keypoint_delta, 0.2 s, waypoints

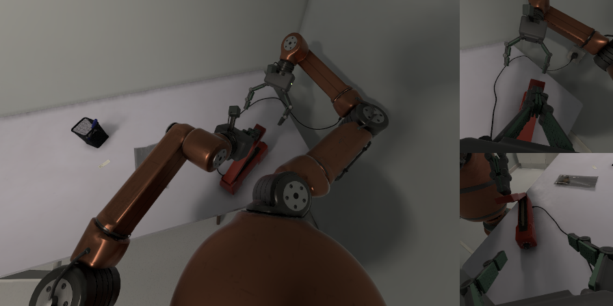R 126 602 536, -38 72 -58, -83 0 55, 138. L 82 529 399, 50 60 63, 78 0 -62, 0. Camera 733, 0 85 52, 100 0 0

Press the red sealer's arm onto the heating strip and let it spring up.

R500500500500500500500500500 L468452460533497476470497526
